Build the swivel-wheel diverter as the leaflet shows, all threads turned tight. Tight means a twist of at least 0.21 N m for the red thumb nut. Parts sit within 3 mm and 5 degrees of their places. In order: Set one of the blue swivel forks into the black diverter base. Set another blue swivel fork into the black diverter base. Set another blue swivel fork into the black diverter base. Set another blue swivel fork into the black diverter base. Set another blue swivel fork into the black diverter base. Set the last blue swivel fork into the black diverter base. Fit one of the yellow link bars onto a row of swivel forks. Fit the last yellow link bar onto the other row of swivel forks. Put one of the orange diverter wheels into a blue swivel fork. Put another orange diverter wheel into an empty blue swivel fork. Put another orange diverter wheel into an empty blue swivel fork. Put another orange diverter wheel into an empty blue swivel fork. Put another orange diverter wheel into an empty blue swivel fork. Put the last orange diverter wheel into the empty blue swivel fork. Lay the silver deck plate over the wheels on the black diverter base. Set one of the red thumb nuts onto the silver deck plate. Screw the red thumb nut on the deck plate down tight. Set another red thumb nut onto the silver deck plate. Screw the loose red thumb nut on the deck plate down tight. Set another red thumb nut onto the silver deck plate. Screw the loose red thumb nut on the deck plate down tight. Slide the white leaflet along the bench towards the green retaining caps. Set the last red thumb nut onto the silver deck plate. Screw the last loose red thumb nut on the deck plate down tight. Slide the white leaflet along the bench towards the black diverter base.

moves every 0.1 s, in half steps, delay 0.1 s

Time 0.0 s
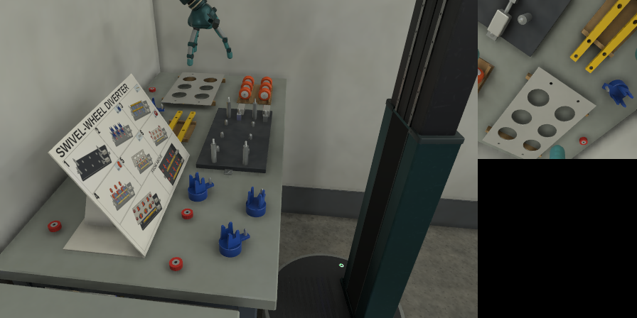C533 R472602558500600500400500498148t500416653i573542653m427542653e505525520

hold
R488506502507504503500t500506500i495497500m505497500
R473516507516512509500t500512500i490494500m510494500
R455526512527522516500t500511500i490494500m510494500
R442532514536530520500t500508500i491495500m509495500
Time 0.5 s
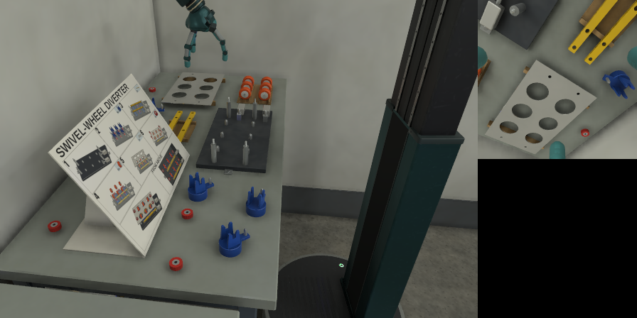C533 R468604559496600508400496504133t500425653i565537653m435537653e504527519

R443530512534530521500t500506500i491495500m509495500e499572468
R459520507525524518500t500505500i491495500m509495500e507584472
R474512502519518515500t500506500i491495500m509495500e509572480
R478508502516516513500t500507500i491495500m509495500
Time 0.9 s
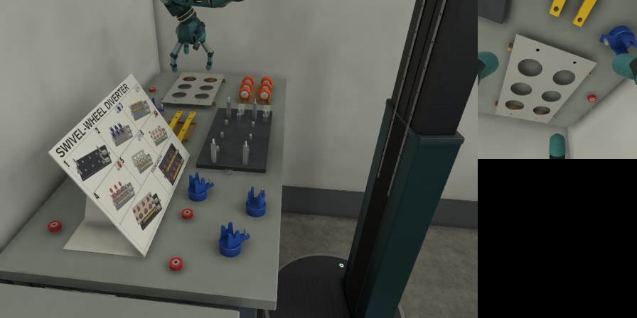C533 R458609562487594531404480521111t500433653i554531653m446531653e503540513

R478508502516516513500t500508500i490494500m510494500
R471510497520524521500t500508500i490494500m510494500
R466514492527536528500t500508500i490494500m510494500
R467512485530542533500t500508500i495497500m505497500
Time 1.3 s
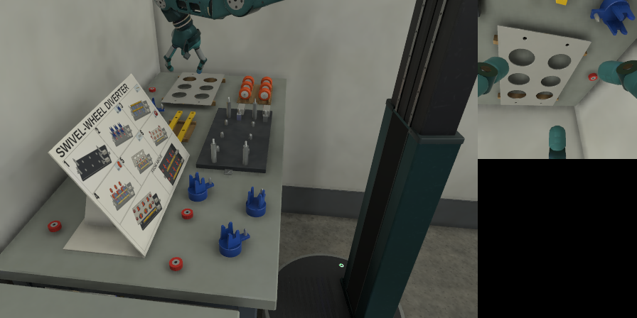C533 R452611562481587546412464532086t500443653i542524653m458524653e504548509

R474508478529544538500t500508500i495497500m505497500
R489506469525546540500t500510500
R498504464521546541500t500502499i496498499m504498499
R509504456517546542500t500511497i483490495m517490495
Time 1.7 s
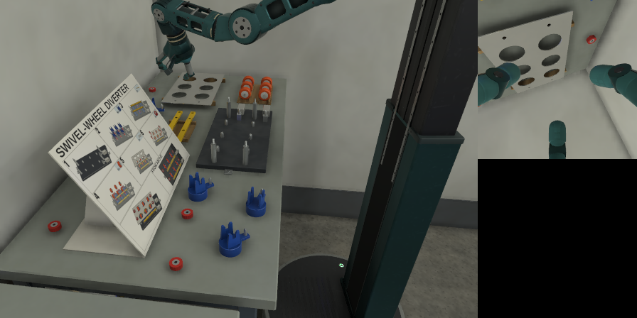C533 R448613557479570568439436547070t500454653i537521653m463521653e508564500

R516504449513548542500t500504500i499500500m501500500
R526504439509548543500
R532506428505548544500t500499501
R538512414499544541500
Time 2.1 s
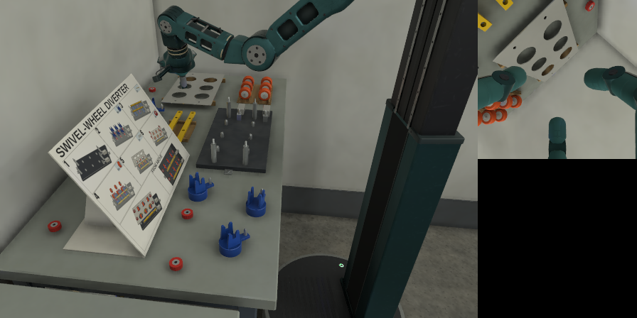C533 R452613546485558580480419555062t500459652i533519652m467519652e516578489

R539514406495540539500
R533518399490532534500
R525522394487522529500
R516520394484514525500
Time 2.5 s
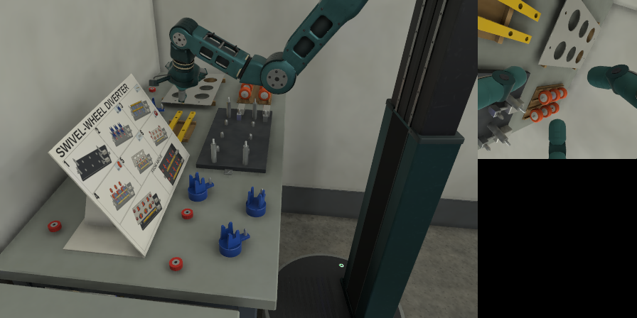C533 R459616526491559580517422560064t500459652i535520653m465520653e528589479

R512518392482508523500
R508516391479504522500
R504514392477500520500
R501510390473498521500
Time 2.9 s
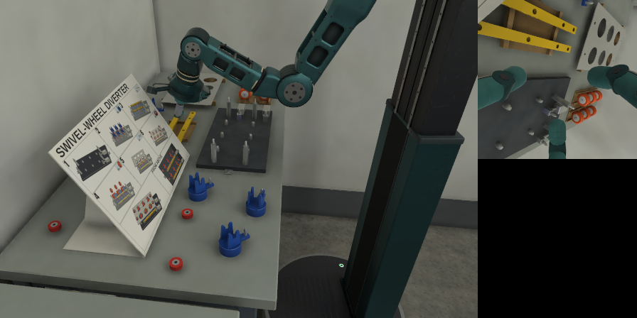C533 R461620502485567572533435568064t500459652i535520653m465520653e536595471

R503506390471496519500
R508504391469496518500
R510502393467496518500
R516500394462498515500
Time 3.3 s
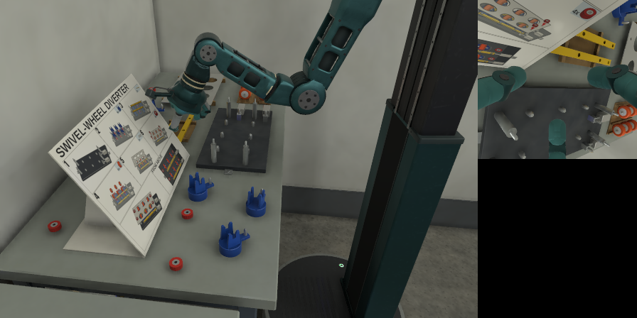C533 R462622478473578556539456581064t500459652i535520653m465520653e543597466

R523498395462498513500
R529496398459498509500
R535492399459498507500
R544490401458498505500
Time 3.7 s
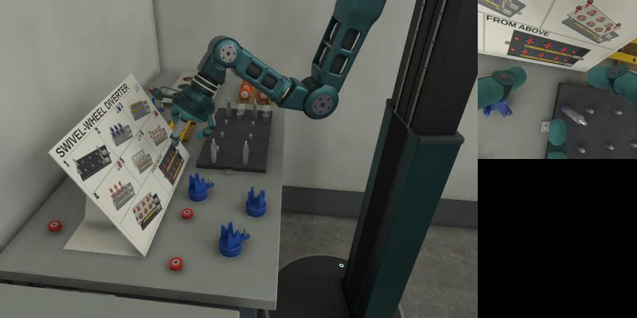C533 R467622455465588531540484590064t500459652i535520653m465520653e550600464

R553490406458498501500
R565494418461498495500
R577502430465498488500
R585522449476496480500
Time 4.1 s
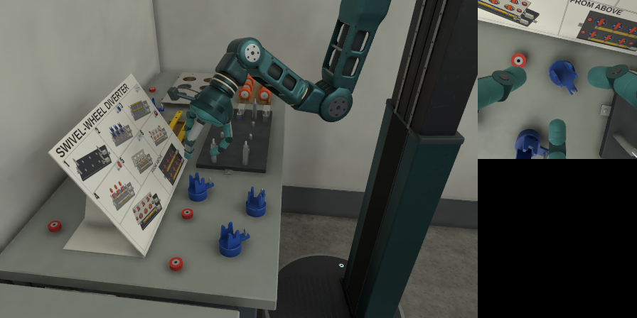C533 R479620436466594505540510591064t500459652i535520653m465520653e559602465

R590542468487494474500
R589558485499490472500
R584564496505488471500
R575558501505488473500
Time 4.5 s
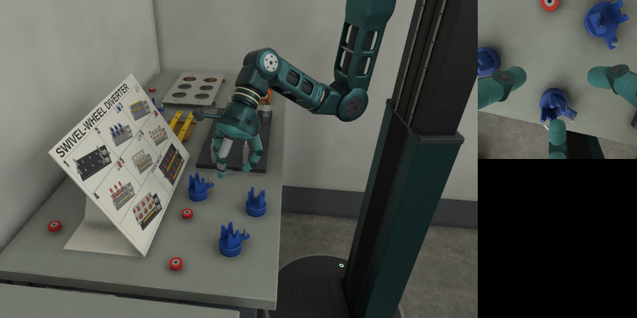C533 R499630429483599497537509593064t500459652i535520653m465520653e570603467

R562546506504490477500
R545532504503492483500
R533522502504494489500
R519512503503498493500
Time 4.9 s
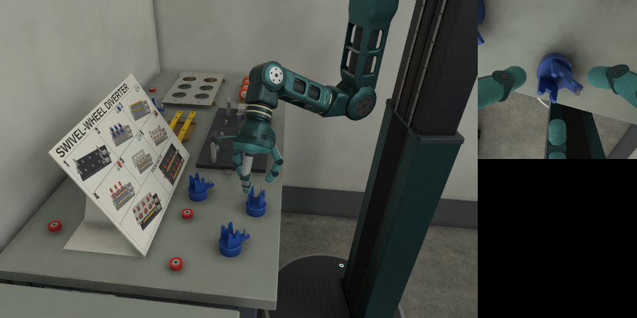C533 R511638430498600499531501595064t500459652i535520653m465520653e575603469

hold
hold
hold
hold
R500520498
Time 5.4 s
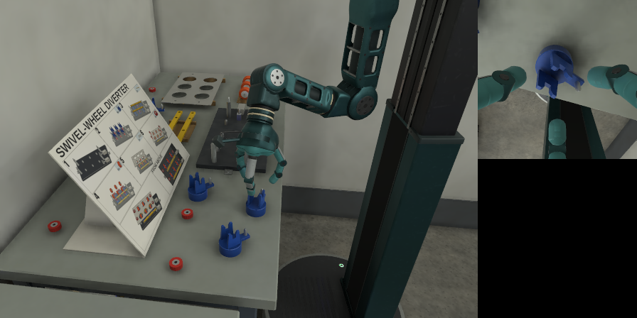C533 R513639430500600500531500595064t500459652i535520653m465520653e576603470

R501542496
R501564496500498500500
R501572496
R502564498
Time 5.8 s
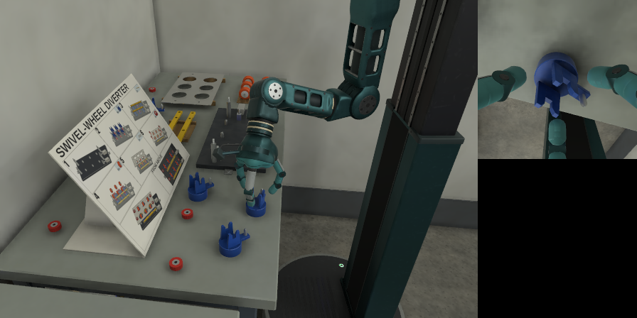C533 R513649430500600500530500595064t500459652i535520653m465520653e578603470

R500548500
R500536500
R500528500
R500516500
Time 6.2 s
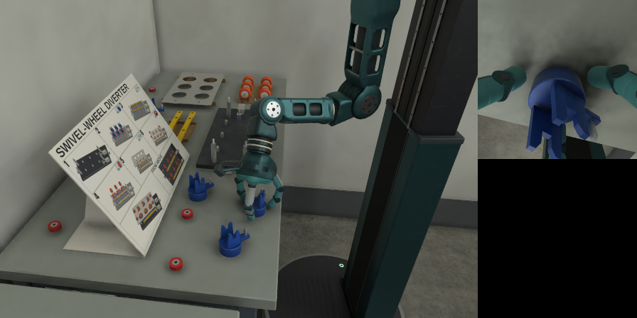C533 R513659429500600500530500595064t500459652i535520653m465520653e579603471

hold
hold
R500498500
R502488500
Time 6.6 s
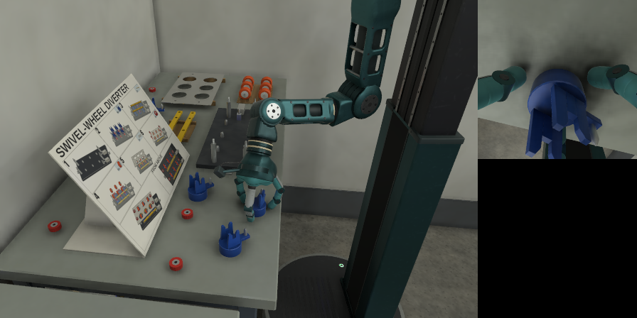C533 R513660429500600500530500595065t500459652i535520652m465520652e579603471

R500486500
hold
hold
hold
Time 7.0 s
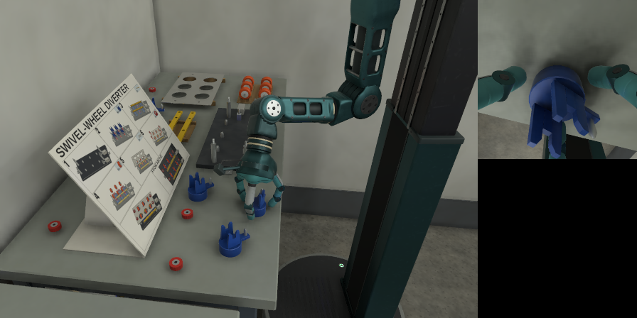C533 R513658429500600500530500595065t500459652i535520653m465520653e579603471

hold
hold
hold
R500500498
hold
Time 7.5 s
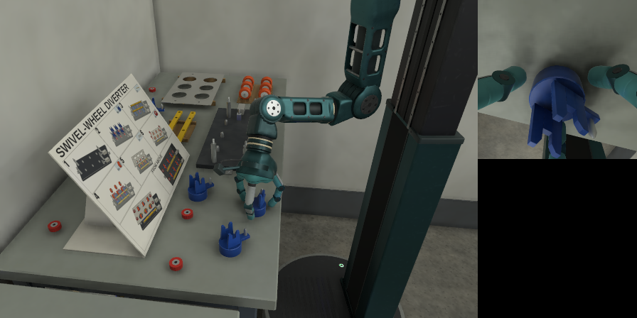C533 R513658429500600500530500595065t500459652i535520653m465520653e579603471

hold
hold
Rt500505500i495497500m505497500
Rt500511500i490494500m510494500
Rt500503500i496498499m504498499
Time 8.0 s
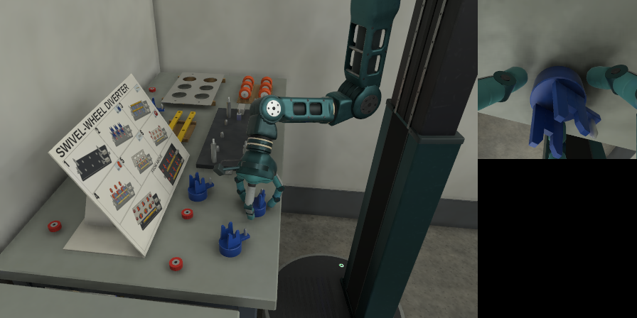C533 R513658429500600500530500595059t500462652i533519653m467519653e579603471

Rt500510498i487492496m513492496
Rt500504500i497498500m504498500
Rt500505498i493496498m507496498
Rt500512495i483490493m516491493
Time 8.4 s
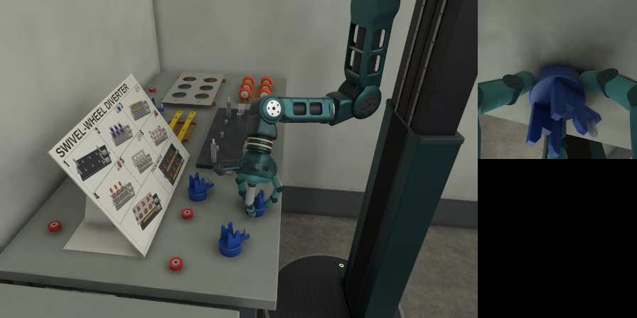C533 R513658429500600500530500595046t500468652i527516652m473516652e579603471

Rt500520491i474485486m526485486
hold
Rt500519493
R500486502m524486488
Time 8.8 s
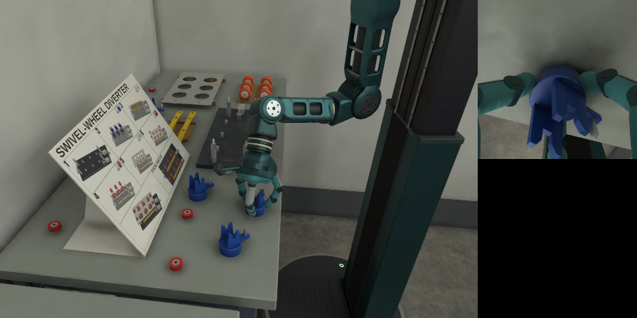C533 R513658429500600500530500595043t500470651i526515651m475515651e579603471

R498464502500502500500
R495438507500508500500
R489416518500516500500
R476414539500522500500
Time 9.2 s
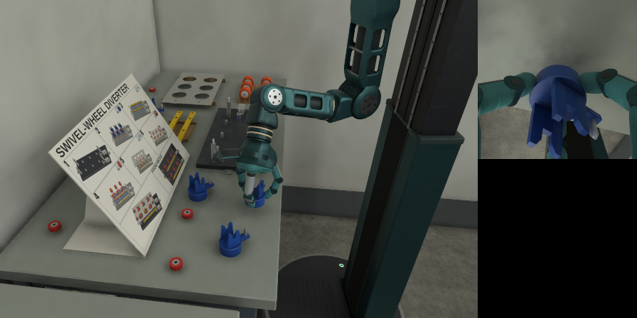C533 R512649430500600500534500594043t500470651i526515651m475515651e579603471

R462428563500524500500
R453454581500526500500
R447476592500530500500
R450490598502532500500
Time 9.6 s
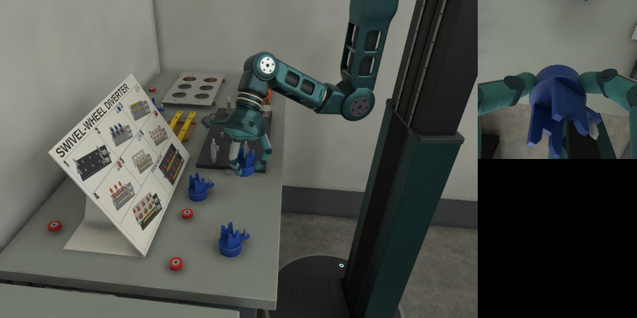C533 R504635444500600499550501586043t500470651i526515651m475515651e574603469

R456494601502532500500
R465498605502532500500
R474498608502534500500
R482496611502536500500
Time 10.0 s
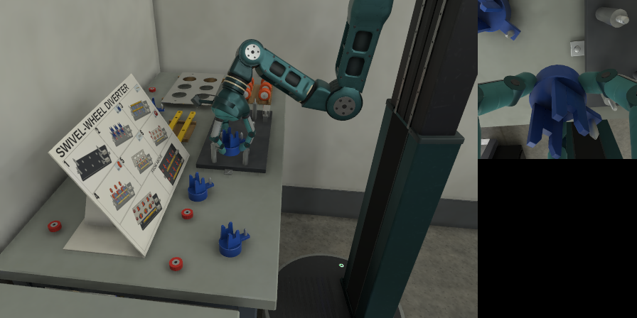C533 R496634466500600499569501572043t500470651i526515651m475515651e568603469

R491496611502536500500
R500496609502534500500
R509498610502534500500t500518493i474486487m525487488
R517498609502534500500i474486487m525487488
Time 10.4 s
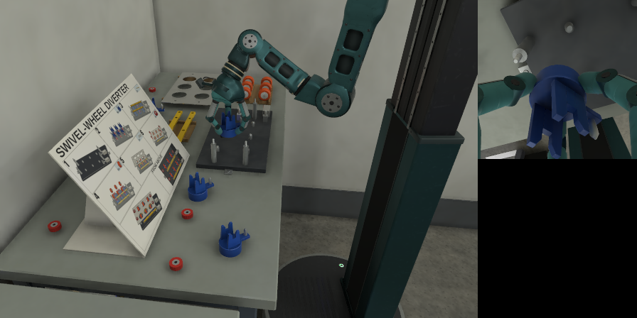C533 R494633489500600499586500552043t500470651i526515651m475515651e564602472

R525496609502534500500i474486487m525487488
R534496606502534500500i474486487m525487488
R540496603502532500500i474486487m525488488
R545498600502530500500i474486487m525488488
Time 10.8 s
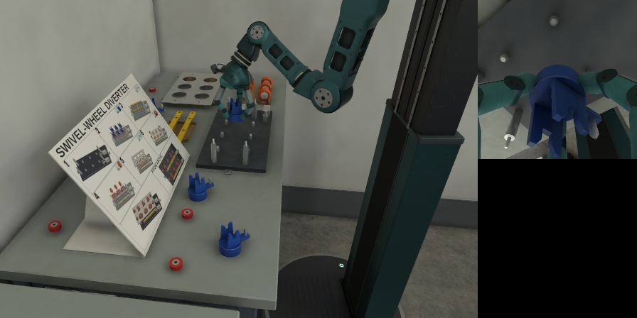C533 R500633512500600499596500529043t500470651i526515651m475515651e563602477

R551500599502528500500i474486487m525488488
R548518589502528500500i474486487m525488488
R541546576500524498500i474486487m525488488
R529562552500520498500i474486487m525488488
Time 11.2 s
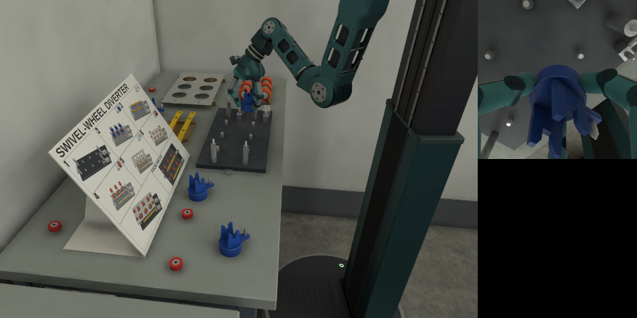C533 R510635532500600499600501508043t500470651i526515651m475515651e563601482

R515562528502514500500i474486487m525488488
R505548507i474486487m525488488
R500524498502502500500i474486487m525488488
Ri474486487m525488488
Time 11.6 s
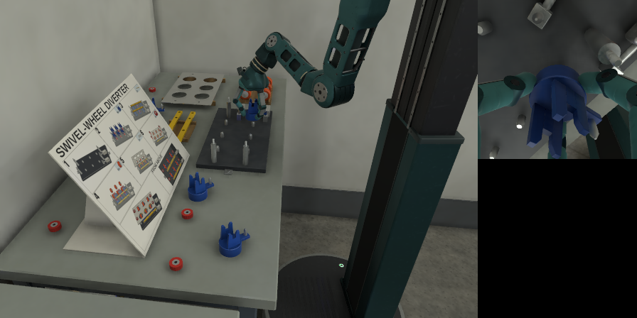C533 R514646537500600499600500500043t500470651i526515651m475515651e565601482

R500498500i474486487m525488488
Ri474486487m525488488
R502506500i474486487m525488488
R502518498500502502500i474486487m525488488
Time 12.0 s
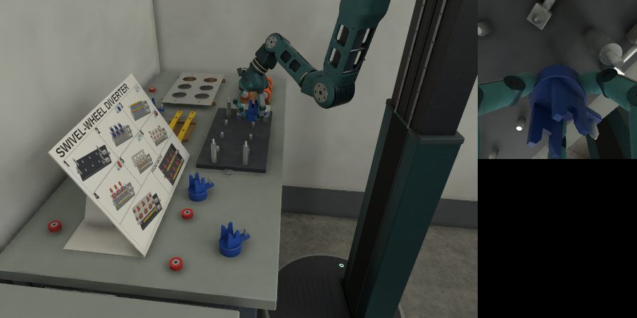C533 R513647537500600500600500500043t500470651i526515651m475515651e565601482

R504524497501502504500i474486487m525488488
R502524498i474486487m525488488
R500524500i474486486m525488487
R500524500i474486486m525489487
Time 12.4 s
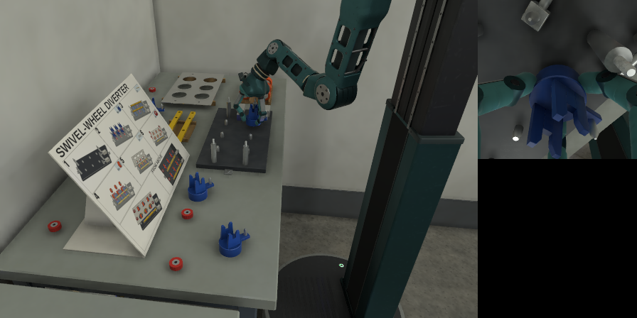C533 R514652537498600500600502499043t500470651i526515651m475515651e566602480

R500518500i474486487m526489488
Ri474486487m525489488
Ri474486487m525489488
Ri474486486m525489488
Ri474486486m526489488
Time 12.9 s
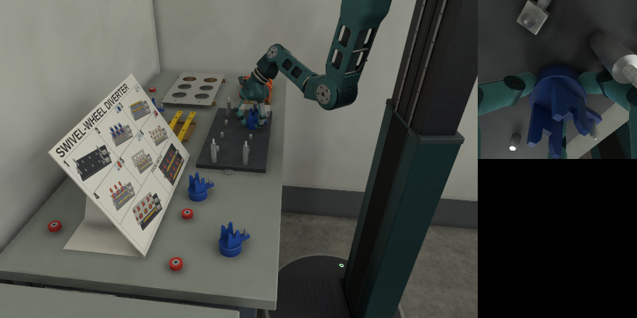C533 R514654537498600500600502499043t500470651i526515651m475515651e566602480

R500502500t500509497i486493494m514494495
Rt500499500i500500501m501500500
Ri501500500m499500500
Rt500499500i501501500m499501500
Rt500499500i501501500m499501500
Rt500498500i502501500m498501500
Rt500494500i505503500m495503500
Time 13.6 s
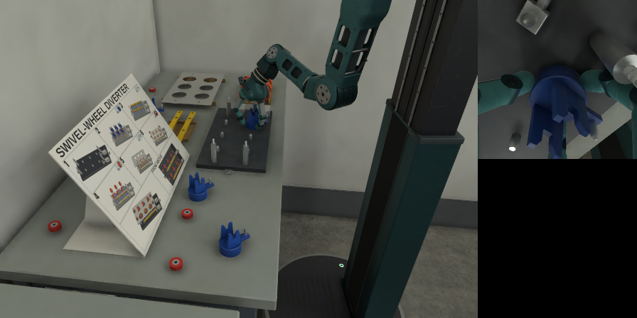C533 R514655537498600500600502499048t500467651i529517652m472516651e566602480

Rt500494501m495503501
Rt500496501
Rm497501501
R500490500
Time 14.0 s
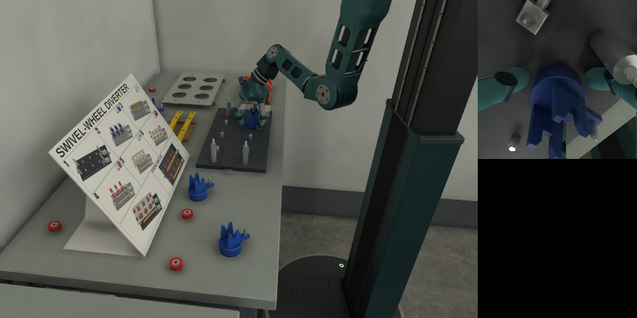C533 R514655537498600500600502499060t500461652i533519652m467519652e566602480

R500470500i501500501
R498444498
R497422496500498500500
R490420475500494500500
